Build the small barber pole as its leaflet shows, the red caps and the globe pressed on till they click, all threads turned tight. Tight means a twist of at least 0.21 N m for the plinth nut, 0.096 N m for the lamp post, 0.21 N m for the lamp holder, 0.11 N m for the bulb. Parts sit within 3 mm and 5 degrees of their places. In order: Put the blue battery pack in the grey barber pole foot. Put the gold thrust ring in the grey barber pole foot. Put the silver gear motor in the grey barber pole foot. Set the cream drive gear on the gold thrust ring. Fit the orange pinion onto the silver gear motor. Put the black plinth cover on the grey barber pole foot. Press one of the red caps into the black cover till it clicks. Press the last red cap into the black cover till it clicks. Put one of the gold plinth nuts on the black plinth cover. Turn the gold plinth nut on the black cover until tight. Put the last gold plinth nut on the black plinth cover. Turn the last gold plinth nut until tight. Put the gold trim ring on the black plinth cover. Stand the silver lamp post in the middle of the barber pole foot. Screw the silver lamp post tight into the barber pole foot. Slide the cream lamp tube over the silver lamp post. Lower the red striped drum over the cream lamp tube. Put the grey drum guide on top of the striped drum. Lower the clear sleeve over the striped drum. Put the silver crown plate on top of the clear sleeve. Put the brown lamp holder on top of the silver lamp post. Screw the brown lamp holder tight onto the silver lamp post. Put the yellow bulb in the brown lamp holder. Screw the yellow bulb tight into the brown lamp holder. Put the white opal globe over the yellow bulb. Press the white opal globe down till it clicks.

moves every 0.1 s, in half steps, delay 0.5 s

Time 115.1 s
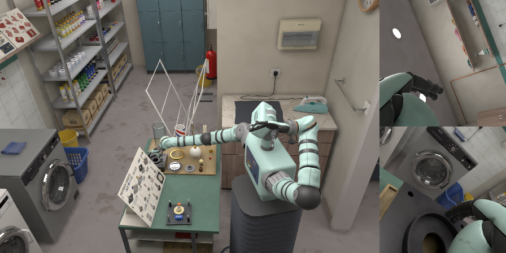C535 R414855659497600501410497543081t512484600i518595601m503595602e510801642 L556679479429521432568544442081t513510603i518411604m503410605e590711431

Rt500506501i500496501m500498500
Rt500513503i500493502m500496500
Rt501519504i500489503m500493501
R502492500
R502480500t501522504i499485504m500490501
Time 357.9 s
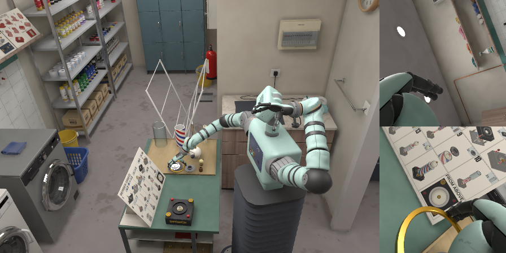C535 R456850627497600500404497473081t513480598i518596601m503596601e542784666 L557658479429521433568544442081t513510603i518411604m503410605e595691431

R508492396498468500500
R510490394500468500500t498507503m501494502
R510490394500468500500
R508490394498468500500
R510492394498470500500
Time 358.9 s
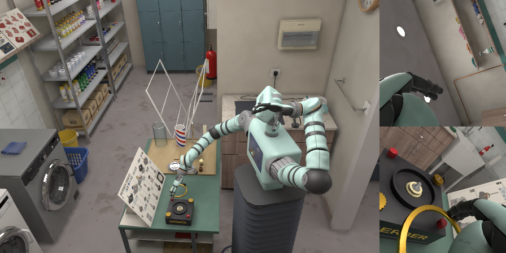C535 R460847568498600498437497423081t512480598i517596600m504596602e521791643 L557658479429521433568544442081t513510603i518411604m503410605e595691431

R503508493498498500500
hold
hold
hold
Rt500508503i500492503m500495501
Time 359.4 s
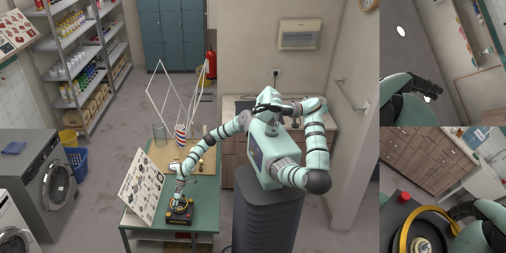C535 R462847544499600498457497410081t512480598i517596600m504595602e512791626 L557659479429521433568544442081t513510603i518411604m503410605e595691431

hold
R502496502
R503496503
hold
hold
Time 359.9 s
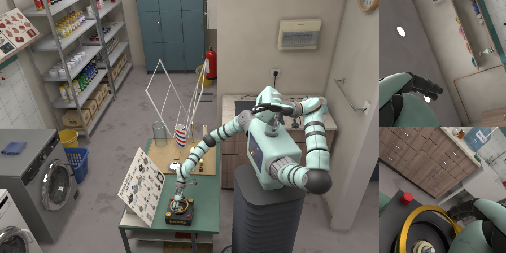C535 R462848543499600497458497409081t512480598i517596600m504595602e512791625 L557658479429521433568544442081t513510603i518411604m503410605e595691431

hold
hold
R500498502
R500498502499500504500
R502500502t500507502m500494501
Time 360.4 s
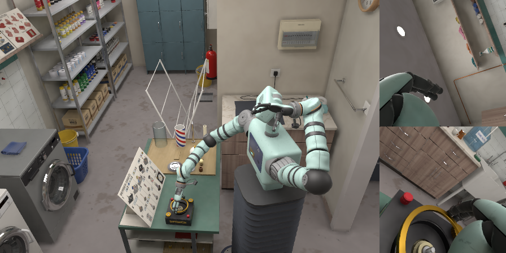C535 R462848544499600497458497409081t513480598i518596600m504596602e512791625 L557658479429521433568544442081t513510603i518411604m503410605e595691431

R503504503498500502500
R500508502
R500508502
R502508502
R502508502
R502506500t497505502i499490504
R502506502
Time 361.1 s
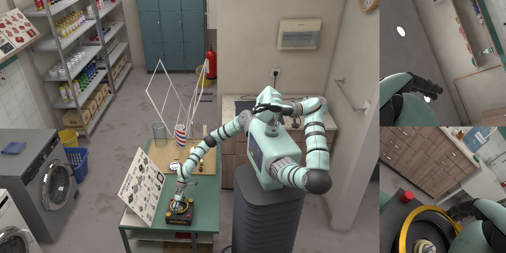C535 R462849544496600496458495409081t514481598i518596600m503596602e513792625 L557658479429521433568544442081t513510603i518411604m503410605e595691431

R500508502
R500508502
R502506502
R502504500
R500502500
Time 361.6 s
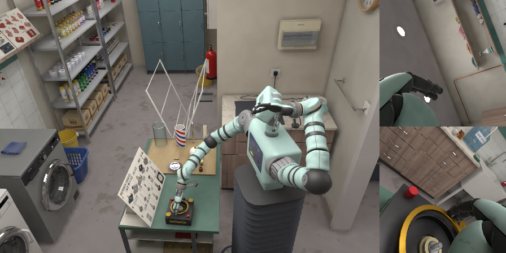C535 R462852544496600496458495409081t514481598i518596600m503596602e514793624 L557658479429521433568544442081t513510603i518411604m503410605e595691431

hold
hold
hold
Rt498505502i500494502m501495501
R502500502t500502501i500498501m500498501
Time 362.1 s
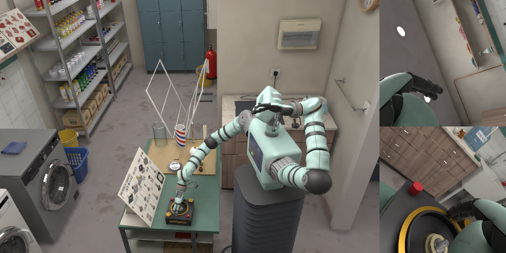C535 R462855544496600496458495409081t512480598i518596600m503596602e514794623 L557658479429521433568544442081t513510603i518411604m503410605e595691431

Rt500499500i500501500m500501500
Rt500499499i500501499m500501499
Rt500498498i500501498m500502498
Rt500498498i500502498m500502498
Rt499495497i500506496m500506496
Rt500495496
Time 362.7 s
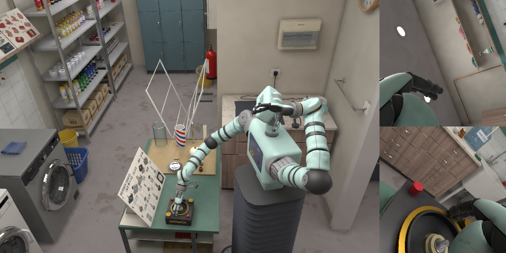C535 R462855544497600497458496409081t512480598i518597600m503596602e514794623 L557658479429521433568544442081t513510603i518411604m503410605e595691431

hold
Rt501499498i500501499
Rt501502501
hold
Rt500502502
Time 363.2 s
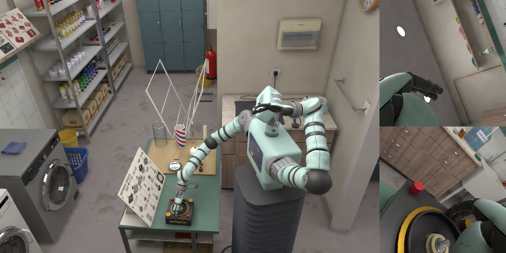C535 R462855544497600496458495409081t512475595i518601597m503601599e514794623 L557658479429521433568544442081t513510603i518411604m503410605e595691431

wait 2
R500490502
R500482502
R502470500
R502464500
R500468502
R500478502
R502488502
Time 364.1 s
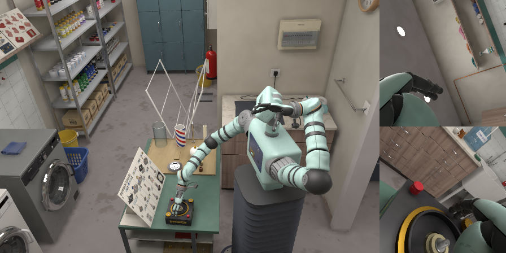C535 R462855544496600496458495409081t512475595i518603595m503603597e514794624 L557658479429521433568544442081t513510603i518411604m503410605e595691431

hold
hold
hold
Ri500500501
Rt500503502i501496503m500498501
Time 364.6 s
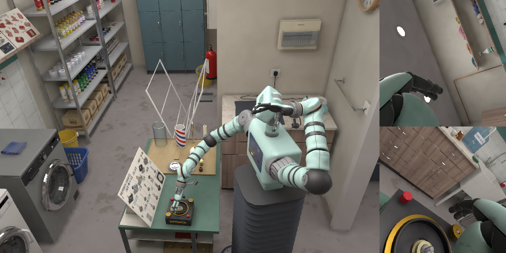C535 R462848544496600496458495409081t512475595i518603595m503603597e513792626 L557658479429521433568544442081t513510603i518411604m503410605e595691431

Rt500508505i501491506m501494504
Rt500512508i502488508m502489507
Rt501512506i501489506m502488507
Rt503508504i501493504
Rt500504502
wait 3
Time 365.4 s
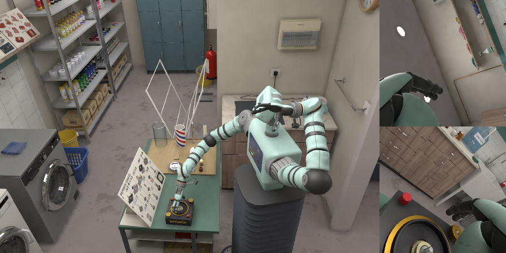C535 R462847544496600496458495409081t512481599i519596601m504598600e513791626 L557658479429521433568544442081t513510603i518411604m503410605e595691431

Re507510494
R500496500e520524488
Re527532484
Re525530484
R502498502
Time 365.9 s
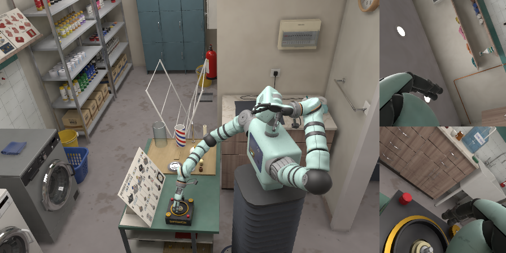C535 R462847544496600496458495409081t513490603i520589604m505590605e513791626 L557658479429521433568544442081t513510603i518411604m503410605e595691431

hold
hold
R503492514500504500500t500507501i500497501m500496500
R504484528500508500500t500513501i500491501m500490500
R507474550500512500500t500515501i500488501m500487500
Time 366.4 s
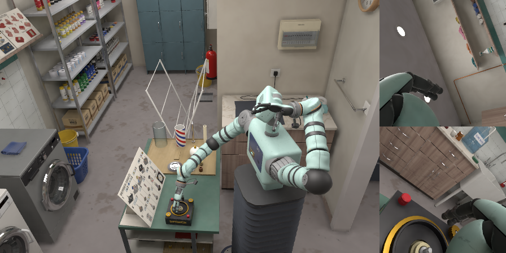C535 R462847544497600496458495409081t513490603i520589604m505590605e518797623 L557659479429521433568544442081t513510603i518411604m503410605e595691431

R509466570500518500500t500512500i500488500m500487500
R512460585500522500500t500511500i500490500m500488501
R514456593500524498500t500512500i500489500m500488500
R513454596500524498500t500513500i500489500m500488500e538484572
R513454596502524498500t500505500i500489500m500489500
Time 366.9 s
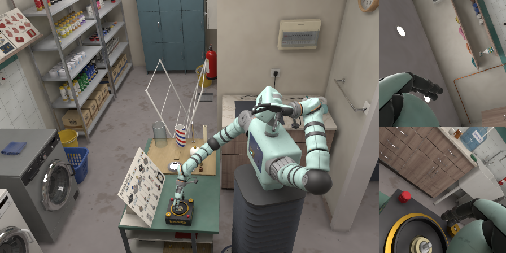C535 R462846546496600496455495411077t513496604i520586605m505586605e519798626 L557659479429521433568544442081t513510603i518411604m503410605e595691431

R513454596502526498500t500503500i500495500m500495500
R513454596502526498500i500497500
R513454596502526498500t500504499i500498499m500499499
R513454596500526498500t500501500i500497500m500498500
R511454596500526500500t500502500i500498500
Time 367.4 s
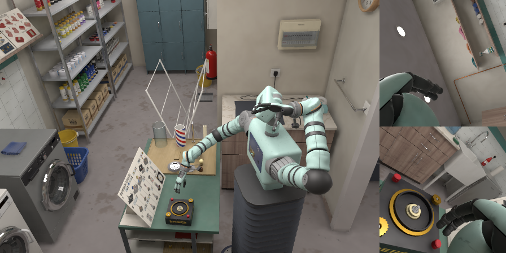C535 R465835569496600497438495422040t513514605i520567606m505567605e528795645 L557658479429521433568544442081t513510603i518411604m503410605e595691431

R511456596502526500500t501506499i500496500m500496500e546450553
R513458596502526498500t500502500i500499500m500499500e549448549
R513462597502526498500t499500500e551442546
R511466600502526498500t500498500i500501500e552442540
R511470600500526498500t500498500m500501500
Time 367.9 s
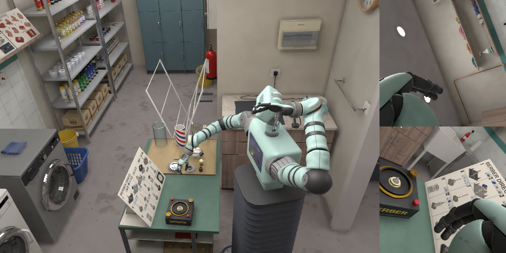C535 R468823595496600498421496439029t513519604i520560605m505560605e539784664 L557658479429521433568544442081t513510603i518411604m503410605e595691431

R512474602500526500500
R512478602502526500500
R512482602502526498500
R512486604502526498500e545478509
R512492604502526500500
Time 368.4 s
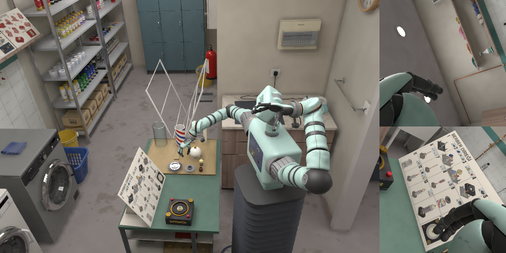C535 R472813622497600500408497460026t513520604i520558605m505558605e553769677 L557658479429521433568544442081t513510603i518411604m503410605e595691431

R511496606500528500500
R511498606500528498500
R513502606502526498500
R513504606502526500500
R513504606502526500500
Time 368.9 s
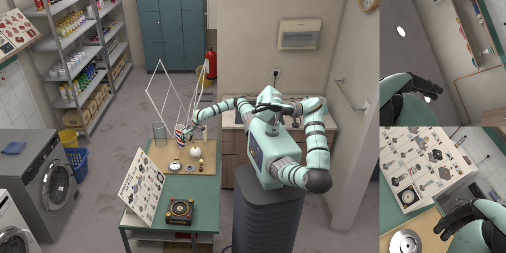C535 R475807651498600500401498483027t513519604i520559605m505559605e567757682 L557658479429521433568544442081t513510603i518411604m503410605e595691431

R512502604502526498500
R512504604502528498500
R513504606502528500500
R512502604502526500500
R511502596502524500500
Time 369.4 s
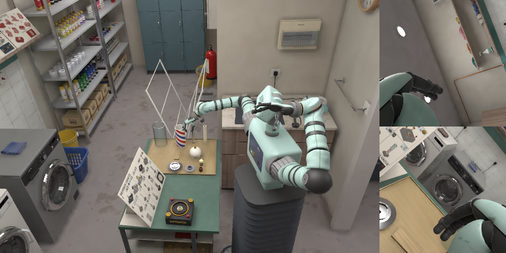C535 R479808680498600499400498508027t513519604i520559605m505559605e575757682 L557658480429521433568544442081t513510603i518411604m503410605e595691431

R510504584502522500500
R508510556502514500500
R504514526502508500500
R502508508
R500500500
